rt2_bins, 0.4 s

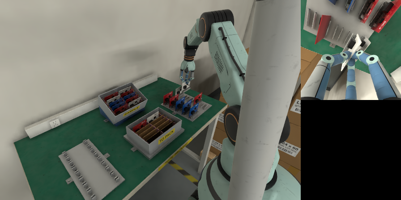R 451 -416 135, 1 -1 -100, 100 -3 1, 0, tips 0 -8 146, 5 4 146, -5 4 146. Base. Camera -73 442 627, 59 -59 -54, -71 -70 -1

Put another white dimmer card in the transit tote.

0 122 183 153 128 129 128 198 128 128 128 128 128 128 128 128 128 128 128 128
